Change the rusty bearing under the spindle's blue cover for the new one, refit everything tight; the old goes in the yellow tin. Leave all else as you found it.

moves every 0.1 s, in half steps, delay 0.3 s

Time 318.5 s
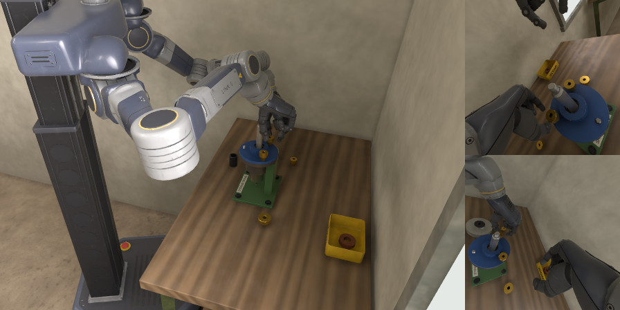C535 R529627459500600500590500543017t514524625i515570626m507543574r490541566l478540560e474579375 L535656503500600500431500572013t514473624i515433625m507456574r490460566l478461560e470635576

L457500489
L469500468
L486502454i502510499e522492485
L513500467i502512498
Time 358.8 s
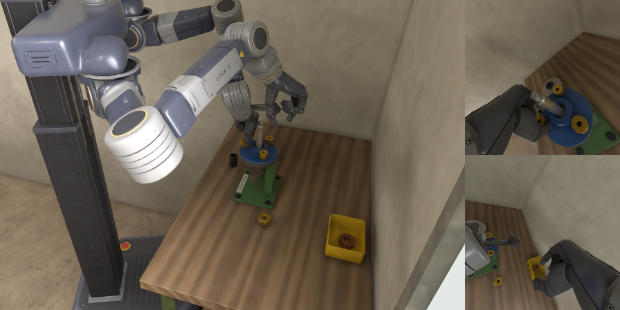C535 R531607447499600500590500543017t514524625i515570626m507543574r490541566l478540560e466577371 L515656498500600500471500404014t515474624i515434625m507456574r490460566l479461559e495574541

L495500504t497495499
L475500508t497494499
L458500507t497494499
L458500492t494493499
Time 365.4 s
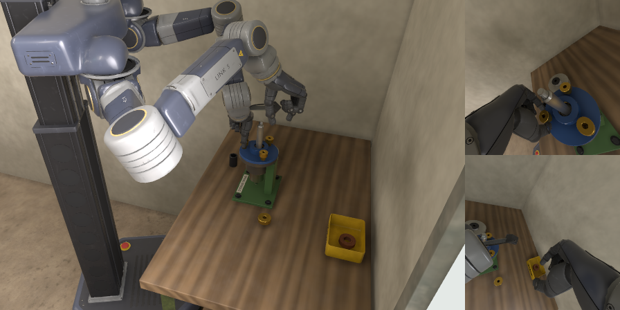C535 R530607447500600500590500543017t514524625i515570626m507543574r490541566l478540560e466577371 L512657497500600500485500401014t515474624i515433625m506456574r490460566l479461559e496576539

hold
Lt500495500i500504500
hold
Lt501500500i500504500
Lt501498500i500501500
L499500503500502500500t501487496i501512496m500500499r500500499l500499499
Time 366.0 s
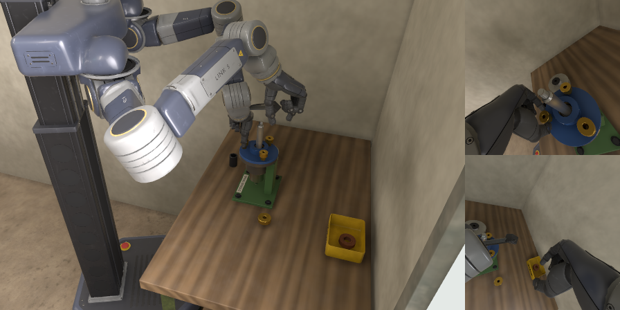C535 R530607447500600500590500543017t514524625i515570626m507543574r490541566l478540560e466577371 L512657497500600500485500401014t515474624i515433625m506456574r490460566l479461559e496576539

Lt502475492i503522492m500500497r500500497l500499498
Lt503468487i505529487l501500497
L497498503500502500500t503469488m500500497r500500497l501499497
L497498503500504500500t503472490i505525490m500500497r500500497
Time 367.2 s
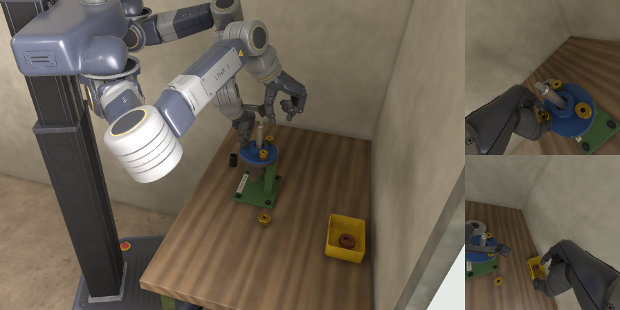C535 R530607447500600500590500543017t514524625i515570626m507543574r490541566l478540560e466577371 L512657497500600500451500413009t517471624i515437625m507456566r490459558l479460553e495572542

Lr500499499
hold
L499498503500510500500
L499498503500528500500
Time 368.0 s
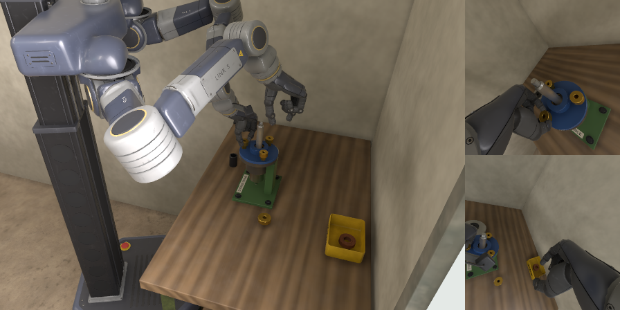C535 R530607447500600500590500543017t514524625i515570626m507543574r490541566l478540560e466577371 L512657497499600500427499432009t517471624i517437625m507455562r490458556l478458551e494569546

hold
Lt499470488i504528488r499499500
hold
L499498503500498500500t499484495i502515495
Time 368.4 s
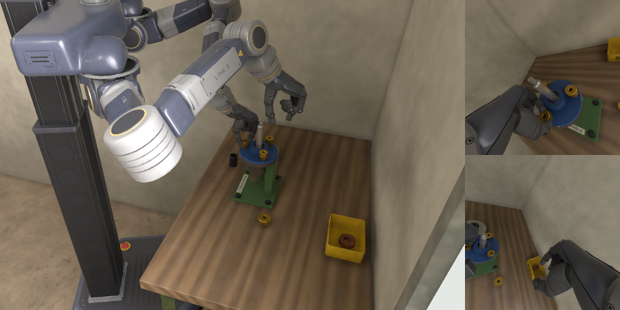C535 R530607447500600500590500543017t514524625i515570626m507543574r490541566l478540560e466577371 L511657498500600500415500448009t518470624i516437625m507455562r490458556l478458551e493567550

L499498503500492500500t501500500i500500499r501501500
L501498502500468500500t500501500i500498500e504506480
L501500502497428499500t500502500i500497500
L498500501499402498500t500502499i500496500e512536452
L496500501500394500500
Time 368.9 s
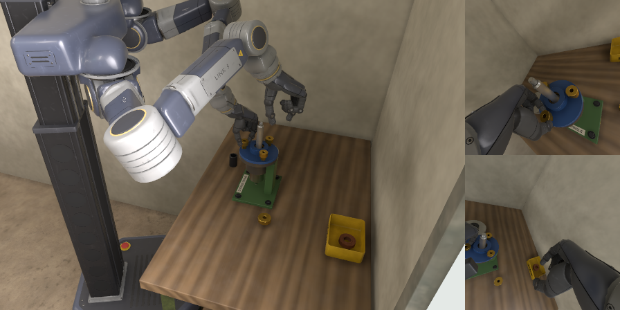C535 R530607447500600500590500543017t514524625i515570626m507543574r490541566l478540560e466577371 L512657498499600500418499442012t518473625i516437625m507455562r490458556l478458551e493567550

L496500501500418500500t500503500i500499500m500500501e506530471
L497500503501462502500t499501500i500499500m500501505r500502503l500501501
Lt498500500i499499500m500502507r499501506l501502505
Lm500502508r499501505l500502504
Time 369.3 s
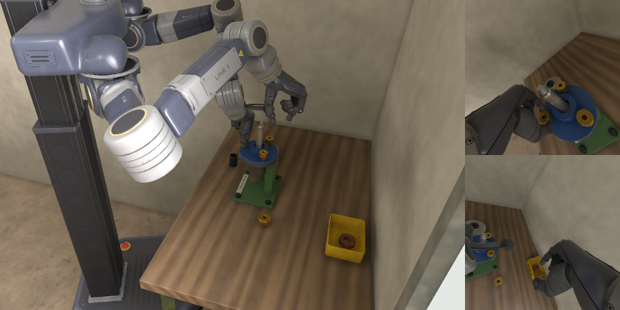C535 R530607447500600500590500543017t514524625i515570626m507543574r490541566l478540560e466577371 L512657497500600499476499403016t518475624i516433625m507455562r491458556l478458551e495574541

Lm499500506l501501506
Lt499496500i500503500m499499505r500500505l500501505
hold
hold
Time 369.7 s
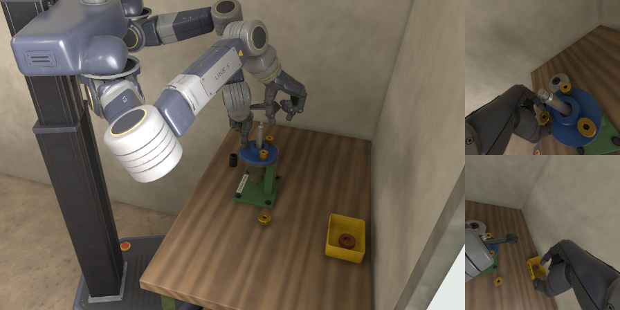C535 R530607447500600500590500543017t514524625i515570626m507543574r490541566l478540560e466577371 L512657498500600500485500401016t516476624i515432625m507457570r490460561l478460555e496575539

Lt500501500i500503500m500500501
L497498503499502498500
Li500503500
Li500504500
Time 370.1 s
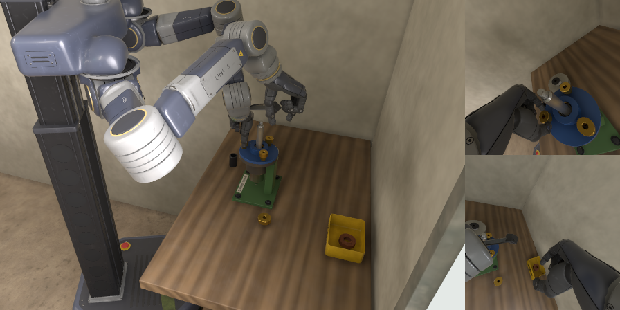C535 R530607447500600500590500543017t514524625i515570626m507543574r490541566l478540560e466577371 L512657497500600500485500401013t515473624i516434625m506456574r490460566l478461560e496575539

L498500501500502500500
L498500501500504500500t500494499i500504499
L498500501500504500500t501483496i502514495m500500497r500500497l501499498
L498498501500518500500t501482495i502516494
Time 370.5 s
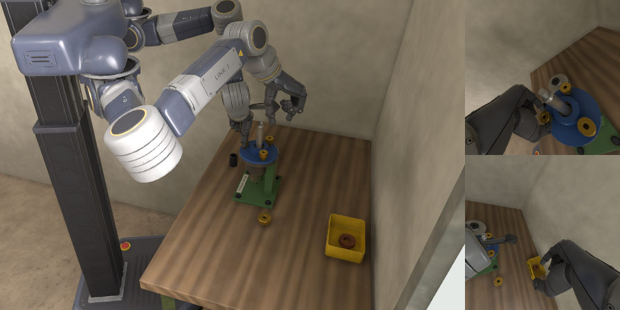C535 R530607447500600500590500543017t514524625i515570626m507543574r490541566l478540560e466577371 L512657498500600500484500401013t515475624i516437625m506457574r490460566l478461560e496575539

L498498501500542500500m500500497r500500497l501499497
L498498501500558500500t502483495i503517494m500500497r500500497e496478520
L498498501500562500500t500483495i503518494m500500497l500500498
L498498501500548500500t498480494i504521492m500500497r500500497l500500498
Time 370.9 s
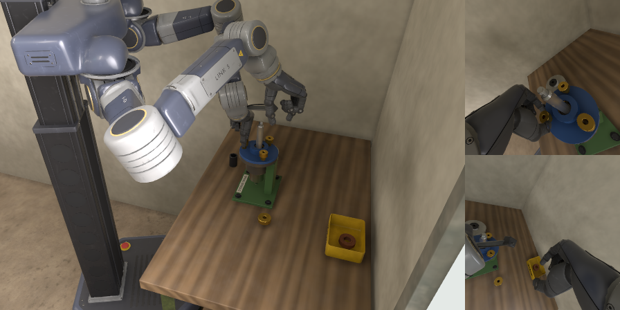C535 R530607447500600500590500543017t514524625i515570626m507543574r490541566l478540560e466577371 L512657498500600500472500404009t516471624i515438625m506456572r490460563l479460558e495575540

L498498501500524500500t496478492i504524490m500500497r500500497l500500498
Lt496475491i505527488m500500497l500499498
Lt496473489i506529486m500500497r500499497l500499498
Lt495473489m500500497l500499498
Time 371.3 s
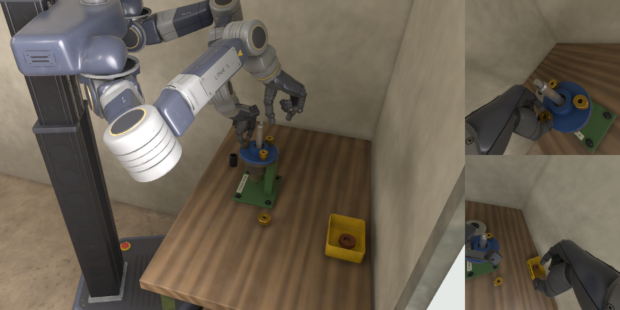C535 R530607447500600500590500543017t514524625i515570626m507543574r490541566l478540560e466577371 L511657498499600500438500422008t520470624i515438625m506456569r490460560l479460555e495571544

L500498500497498499500t497486496i503516495m500500499r500500499l500500499
L500498500497494499500t500501500i500500501m500500502r500501501l500501501
L500498500500486500500t500502500i500498500m500500502e501500489
L500500500500478500500t500503500i500498500
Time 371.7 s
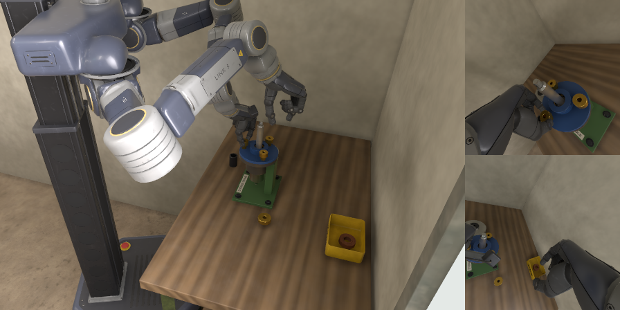C535 R530607447500600500590500543017t514524625i515570626m507543574r490541566l478540560e466577371 L511657498499600500437500422008t520470624i515438625m506456565r490459557l478459553e495571545

L498500501500474500500t500503500i500497499r500500501
L497500503500474500500
L497500503500480500500t500501500
L497498503t498500500i500498500m500500502r500500502l500500502
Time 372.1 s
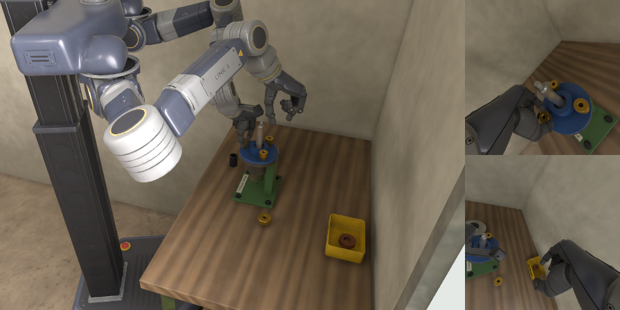C535 R530607447500600500590500543017t514524625i515570626m507543574r490541566l478540560e466577371 L512657497500600500448500415013t520473624i515435625m506456567r490460559l478460554e495571543

Lt497501500m500502504
Lt496501500m500502504r500500502
Lm500501504r500500502l500500502
L498490501r500500502
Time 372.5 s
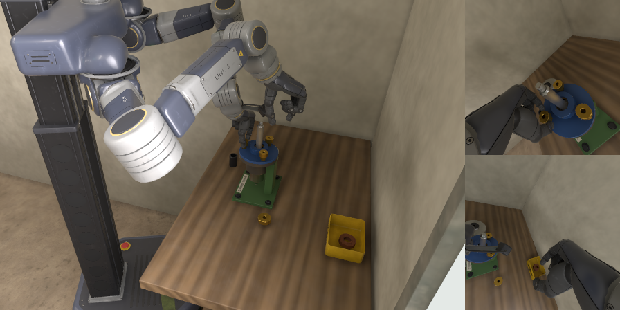C535 R530607447500600500590500543017t514524625i515570626m507543574r490541566l478540560e466577371 L512657497500600500458500409015t519474624i515432625m506456568r490460560l478460555e495573542

L498476501t499500500r500500502
L496466508500506500500m500499502r500500502l501500502e492472509
L493462517500518500500r500500502
L489474531499536498500r500500502
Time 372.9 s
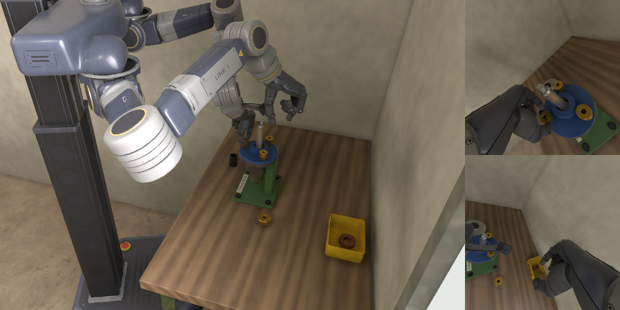C535 R530607447500600500590500543017t514524625i515570626m507543574r490541566l478540560e466577371 L512655497500600500458500409016t516475624i515431625m506458572r490460563l478460557e495573542

L487498544499554498500m500499501r500500502l500501501
L483518554500566500500e481478573
L483526558500570500500e476492591
L482530556500570500500e472512599
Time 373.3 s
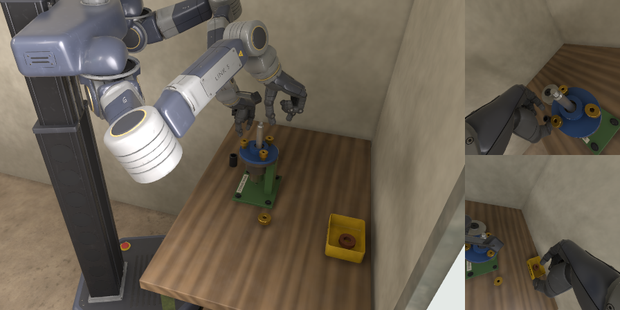C535 R530607447500600500590500543017t514524625i515570626m507543574r490541566l478540560e466577371 L510649502500600500440500420016t516475624i515431625m506457574r490460565l479460559e493566548

L481532554500568500500e462504598
L481530552500566500500e451506604
L483528552500564500500e438514608
L485524545499556498500e437506587
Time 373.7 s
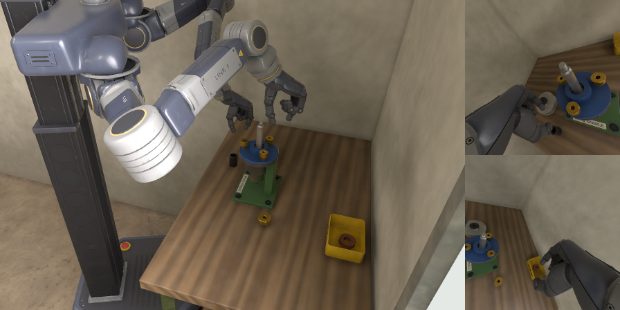C535 R530607447500600500590500543017t514524625i515570626m507543574r490541566l478540560e466577371 L507656514500600500408500462016t516475624i515431625m506456574r490460566l478461559e488564568

L487518533499542498500e448502562
L493510519500524500500e466506540
L498504507500510500500
hold
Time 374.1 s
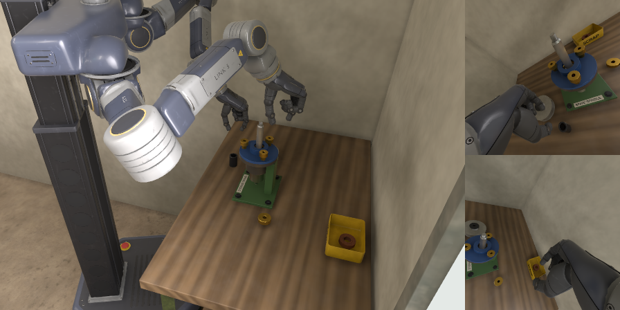C535 R530607447500600500590500543017t514524625i515570626m507543574r490541566l478540560e466577371 L504662525500600500400500506016t516475624i515431625m506456574r490460566l478461559e476565589

hold
L498498501
hold
hold
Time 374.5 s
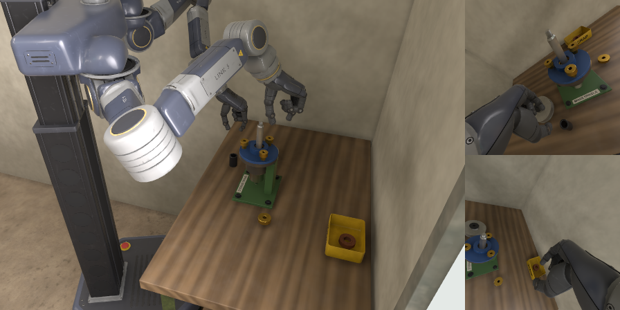C535 R530607447500600500590500543017t514524625i515570626m507543574r490541566l478540560e466577371 L504663526500600500401500514016t516475624i515431625m506456574r490460566l478461559e471566594

L496498499
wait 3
L498500501e497516509
Le486544530
Le479570538
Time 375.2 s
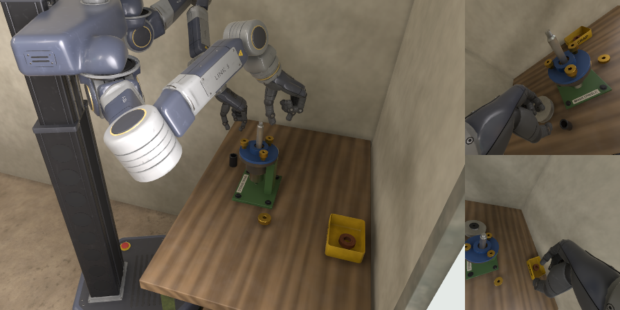C535 R530607447500600500590500543017t514524625i515570626m507543574r490541566l478540560e466577371 L503662526500600500401500514016t516475624i515431625m506456574r490460566l478461559e471566594

Le476574537
Le473576534
Le473580527
Le469586520
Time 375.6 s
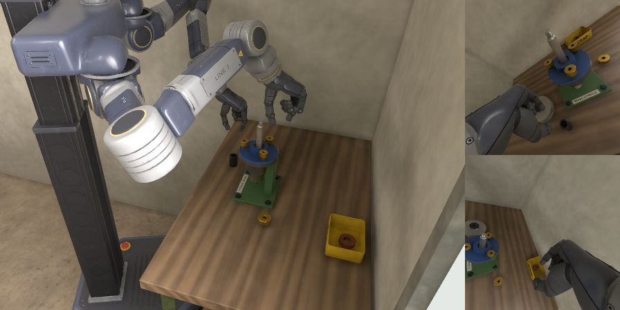C535 R530607447500600500590500543017t514524625i515570626m507543574r490541566l478540560e466577371 L503662526500600500401500514016t516475624i515431625m506456574r490460566l478461559e469575600

Le467588515
Le466588506
Le465586501
L500498500e464586492
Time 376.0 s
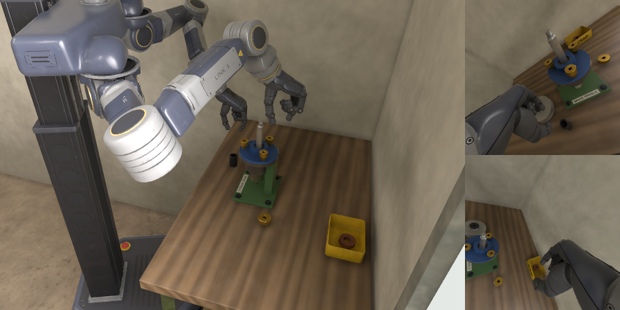C535 R530607447500600500590500543017t514524625i515570626m507543574r490541566l478540560e466577371 L503662526500600500401500514016t516475624i515431625m506456574r490460566l478461559e462593606

Le464586486
L498500501500498500500e464584480
Le470566478
hold
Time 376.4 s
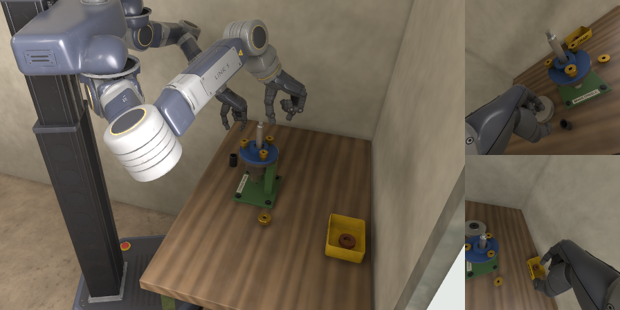C535 R530607447500600500590500543017t514524625i515570626m507543574r490541566l478540560e466577371 L503662526500600500401500514016t516475624i515431625m506456574r490460566l478461559e454612606

hold
hold
L499518503490500501500t500505500i500494500
L499538504478500503500t500506500
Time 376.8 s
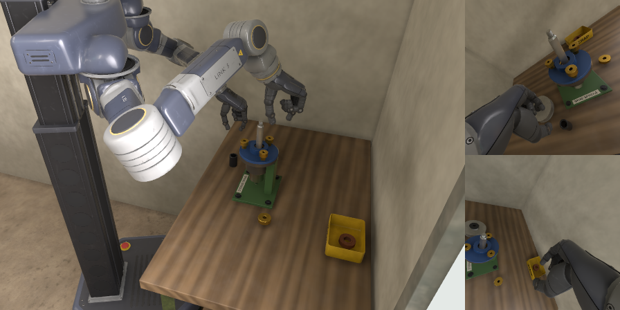C535 R530607447500600500590500543017t514524625i515570626m507543574r490541566l478540560e466577371 L503662526500600500401500513016t516475624i515431625m506456574r490460566l478461559e448625602

L498552507471500503500
L498558507468500504500i500498500
L498562507466500505500
L500560506468500504500
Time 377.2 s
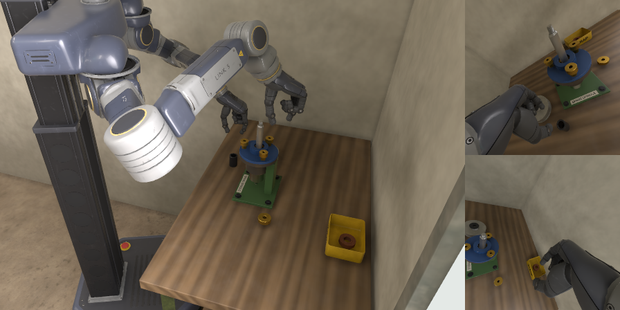C535 R530607447500600500590500543017t514524625i515570626m507543574r490541566l478540560e466577371 L504667526498600492401499513022t515479624i515427625m506456574r490460566l478461559e442627604

L499550504471500503500
L499538504477500501500
L499520503
L498504501496500501500
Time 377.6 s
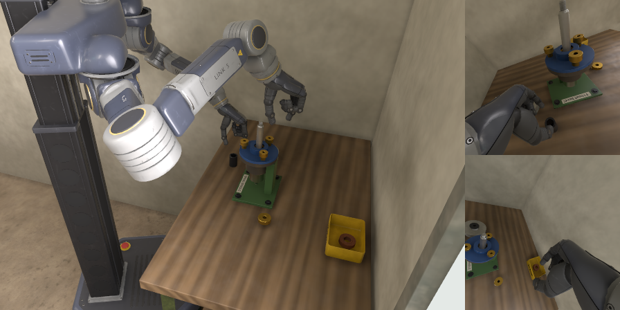C535 R530607447500600500590500543017t514524625i515570626m507543574r490541566l478540560e466577371 L504680527495594468401499513025t515481624i515425625m506456574r490460566l478461559e426630605

hold
hold
L499512503502500499500
L499524503
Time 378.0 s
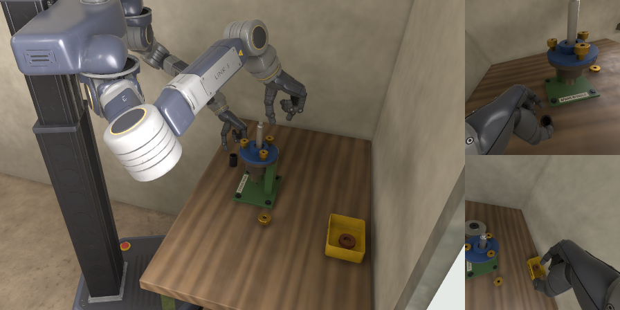C535 R530607447500600500590500543017t514524625i515570626m507543574r490541566l478540560e466577371 L504685527494590458401500513025t515481624i515425625m506456574r490460566l478461559e424629606

L499528503501500497500
L498526501
L498524501
L497520499
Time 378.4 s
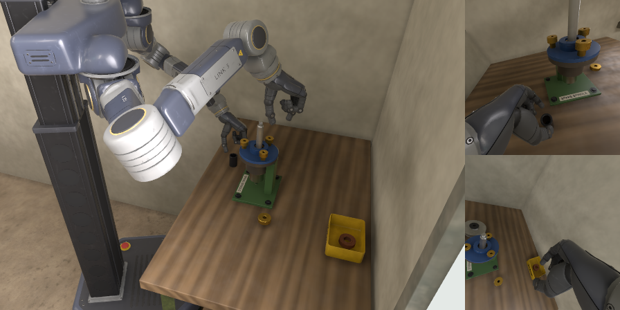C535 R530607447500600500590500543017t514524625i515570626m507543574r490541566l478540560e466577371 L504688527494591458401500513025t515481624i515425625m506456574r490460566l478461559e423630605

L498512501
hold
hold
hold
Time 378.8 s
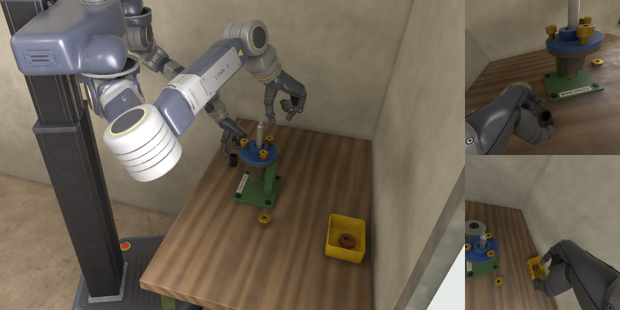C535 R530607447500600500590500543017t514524625i515570626m507543574r490541566l478540560e466577371 L504694527495591458401500513025t515481624i515425625m506456574r490460566l478461559e423632604

Lt500495500i500504500
hold
hold
Lt500496500i500504500
hold
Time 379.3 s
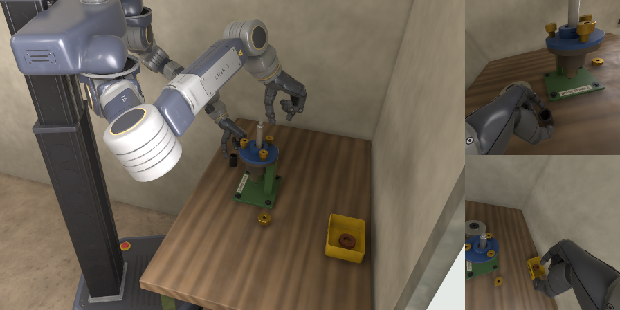C535 R530607447500600500590500543017t514524625i515570626m507543574r490541566l478540560e466577371 L504694527495591458401500513022t515479624i515427625m506456574r490460566l478461559e423632604

Lt499497500i499504500
Lt499502500i499504500
L499500498i500504500
Lt500498500i501503500
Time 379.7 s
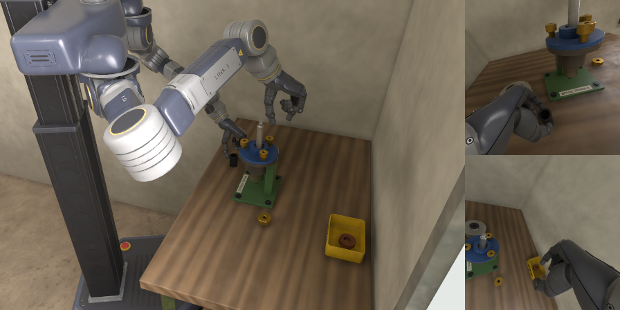C535 R530607447500600500590500543017t514524625i515570626m507543574r490541566l478540560e466577371 L504694527495591458401500513016t516475624i515431625m506456574r490460566l478461559e423632604

Lt501488498i502510498m500500498r500499498l501500499
Lt502480495i503516495m500500497r500500497l501500497
Lt502479494i503519493m500500497
Lt502478494i503521493m500500497r500500497
L498498501t502479494m500500497r500500497l501499498
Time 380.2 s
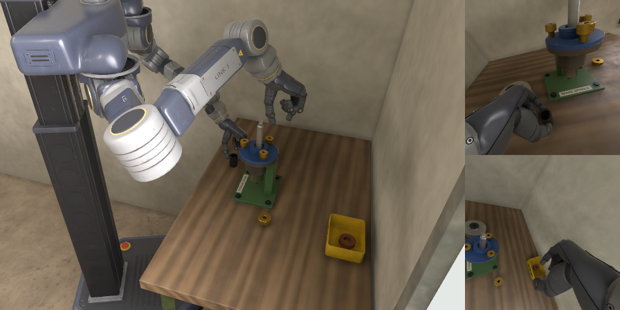C535 R530607447500600500590500543017t514524625i515570626m507543574r490541566l478540560e466577371 L504694527495591458401500513015t515475624i516434625m506456574r490460566l479461559e423632603

Li502520493m500500497l501499498
Lm500500497r500500497l500500498
Lm500500497l500500498
L498490501m500500497r500500497l500500498
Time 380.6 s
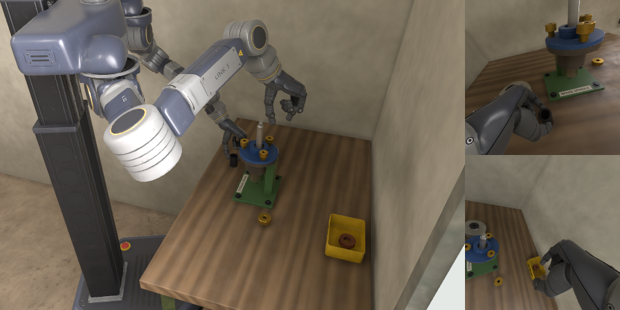C535 R530607447500600500590500543017t514524625i515570626m507543574r490541566l478540560e466577371 L504694527495591458401500513012t515473624i517435625m507456570r491460562l479461556e423632603

L499474498
L503454495m500500497r499499498l500499498
L505436488e523484512
L509420481
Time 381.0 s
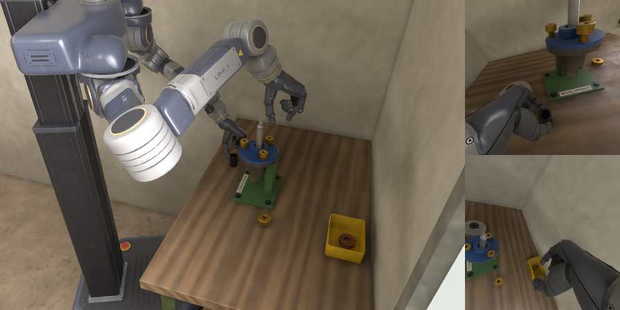C535 R530607447500600500590500543017t514524625i515570626m507543574r490541566l478540560e466577371 L504693527495591458401500513013t515473624i515435625m507456566r491460559l479460553e423632604

L512406477m500499499r500499499l500499499
L513398475
L512398473e561472506
L513398475r500498499e567462506
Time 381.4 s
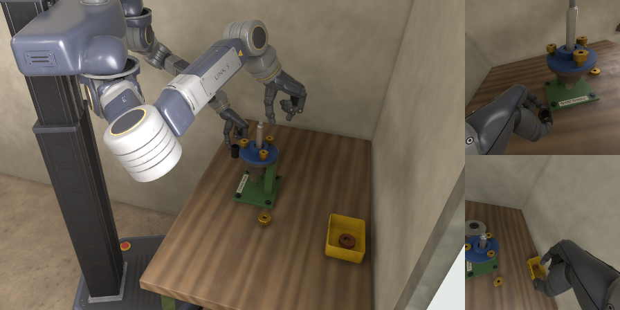C535 R530607447500600500590500543017t514524625i515570626m507543574r490541566l478540560e466577371 L505680525495591458401500513013t515473624i515435625m507456563r490459557l479459552e426629606

L515398474e570458503
L515398474e573454498
L513398475e572444496
L519404467
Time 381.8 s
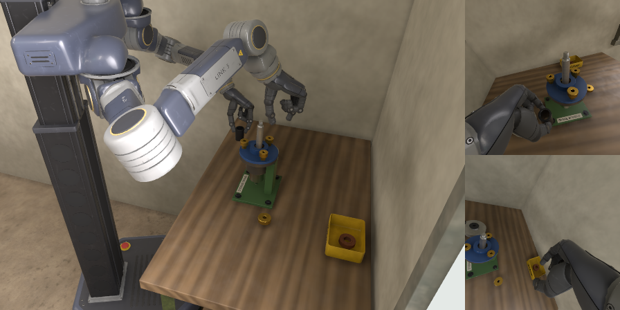C535 R530607447500600500590500543017t514524625i515570626m507543574r490541566l478540560e466577371 L509657519495591459401500513013t515473624i515435625m507455563r490458556l478458551e439623607

L527414452500500500500
L535432439
L541458430e586462446
L536478436e567470452
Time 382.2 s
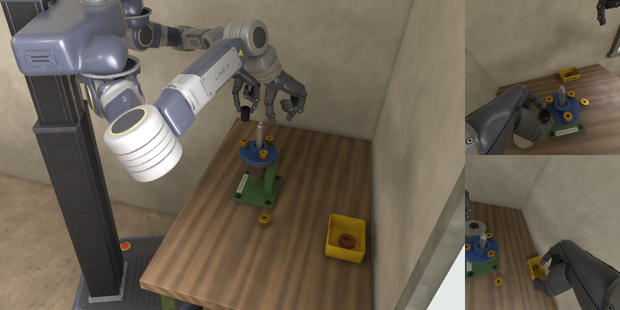C535 R530607447500600500590500543017t514524625i515570626m507543574r490541566l478540560e466577371 L513635513495591459401500514013t515473624i515435625m507455563r490457556l478458551e455612606

L527490452
L514498472
hold
hold
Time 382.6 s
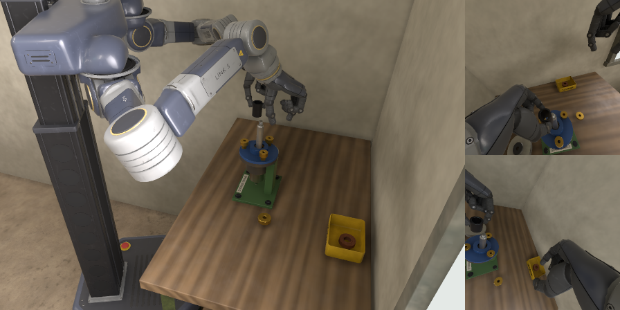C535 R530607447500600500590500543017t514524625i515570626m507543574r490541566l478540560e466577371 L521625498494591459401500514013t515473624i515435625m507455563r490457556l478458551e474602595

L497498503
hold
L498500501
L497506503502500499500
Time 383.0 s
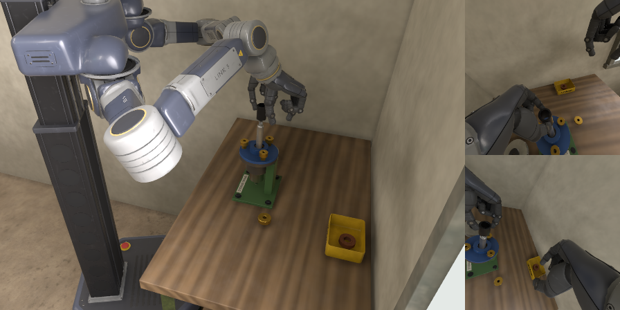C535 R530607447500600500590500543017t514524625i515570626m507543574r490541566l478540560e466577371 L523625494494591459401500514013t515473624i515435625m507455563r490457556l478458551e477602592

L497508503
L497508503
L499508503
L498508501
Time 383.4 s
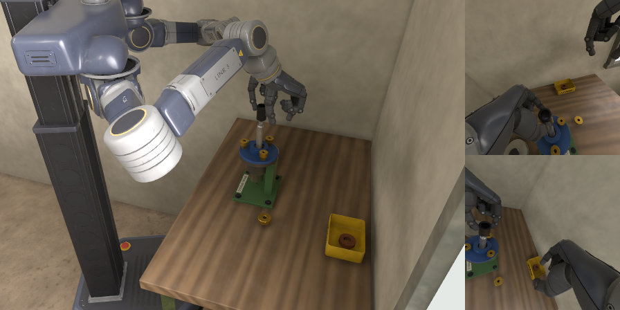C535 R530607447500600500590500543017t514524625i515570626m507543574r490541566l478540560e466577371 L523626495495591459401500514013t515473624i515435625m507455563r490457556l478458551e477602592

L498508501
L496508501
L496506501
L498506501
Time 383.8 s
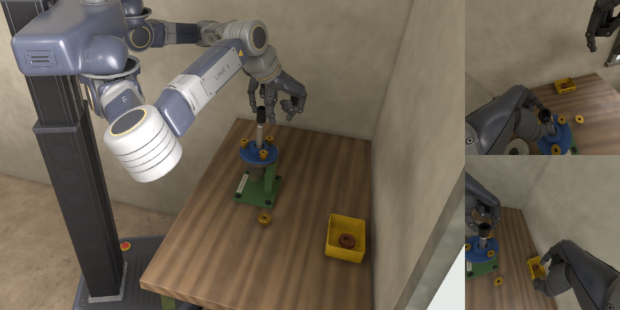C535 R530607447500600500590500543017t514524625i515570626m507543574r490541566l478540560e466577371 L523628495495591460401500514013t515473624i515435625m507455563r490457556l478458551e477603592

L498508501
L498508501
L496508501
L497508503
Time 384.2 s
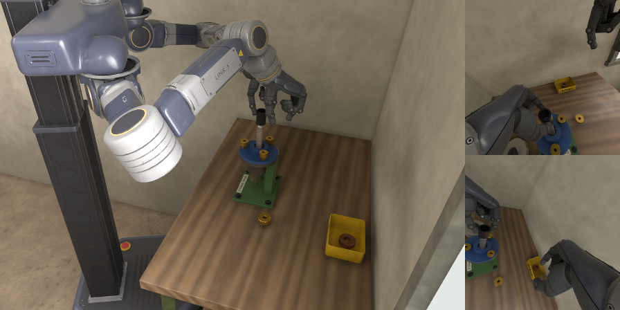C535 R530607447500600500590500543017t514524625i515570626m507543574r490541566l478540560e466577371 L523630495495591460401500514013t515473624i515435625m507455563r490457556l478458551e476605592

L498508501
L498508501
hold
hold
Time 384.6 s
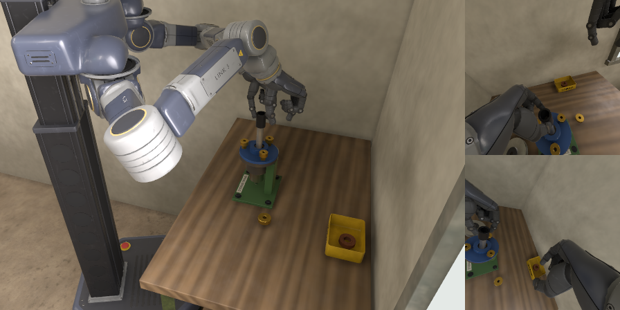C535 R530607447500600500590500543017t514524625i515570626m507543574r490541566l478540560e466577371 L523632495495591460401500514013t515473624i515435625m507455563r490457556l478458551e476606592

hold
L496514501e497502503
L496528501
L499532503
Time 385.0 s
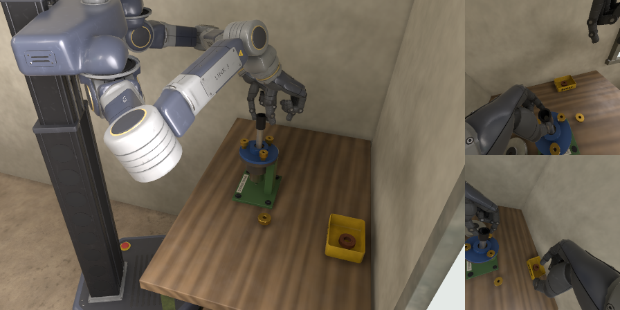C535 R530607447500600500590500543017t514524625i515570626m507543574r490541566l478540560e466577371 L523633495495591460401500514013t515473624i515435625m507455563r490457556l478458551e475607592

L499534503
L496536501
L496536501
L499532503
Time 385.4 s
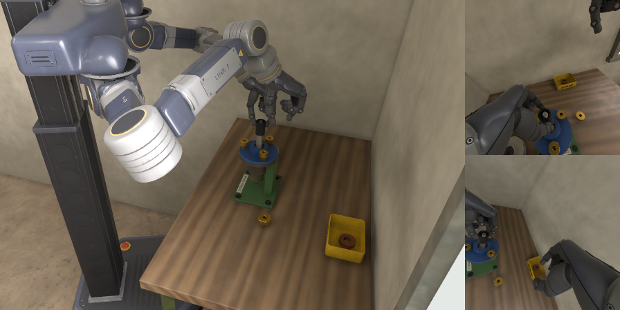C535 R530607447500600500590500543017t514524625i515570626m507543574r490541566l478540560e466577371 L523639495494591460401500514013t515473624i515435625m507455563r490457556l478458551e474609592

L499526503e494508502
L496514501
hold
hold
